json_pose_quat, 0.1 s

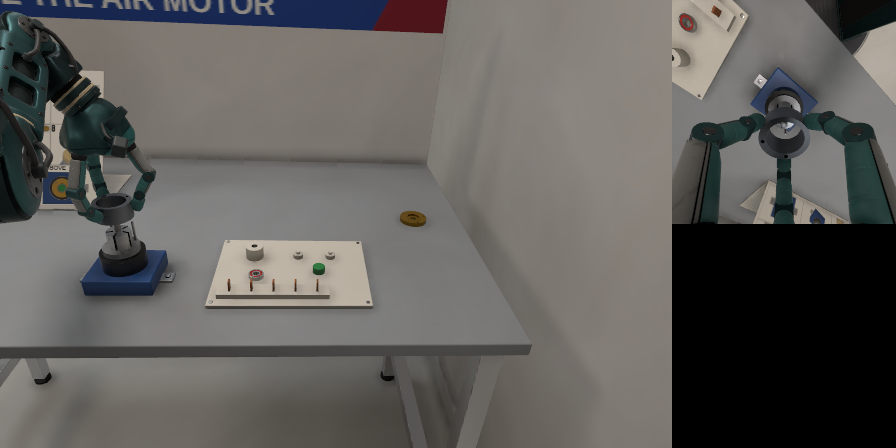R 337 197 147, 0 0 -100, -68 74 0, 53, tips 0 -34 153, 30 17 152, -30 18 153. Base. Camera -48 -414 485, 76 42 -49, 50 -86 4
{"arm": {"position": [0.337, 0.197, 0.147], "rotation": [0.001, -0.363, 0.932, 0.001], "gripper": 0.053, "thumb": [0.000, -0.034, 0.153], "index": [0.030, 0.017, 0.152], "middle": [-0.030, 0.018, 0.153]}, "base": [0.000, 0.000, 0.000]}

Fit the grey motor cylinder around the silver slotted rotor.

{"arm": {"position": [0.338, 0.197, 0.147], "rotation": [0.000, -0.363, 0.932, 0.001], "gripper": 0.038, "thumb": [0.000, -0.024, 0.150], "index": [0.019, 0.011, 0.149], "middle": [-0.020, 0.009, 0.149]}}
